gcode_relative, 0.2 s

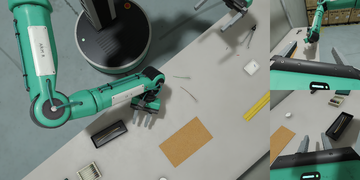R 622 -265 92, 48 -66 -58, -80 -59 1, 38. L 497 130 325, 4 -98 -20, -96 1 -27, 110. Camera 591 -264 1005, -9 7 -99, 63 78 0

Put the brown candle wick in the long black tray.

T1 G91 G1 X10.0 Y35.5 Z-0.8 A0.2 B-0.2 C7.8 S38.2
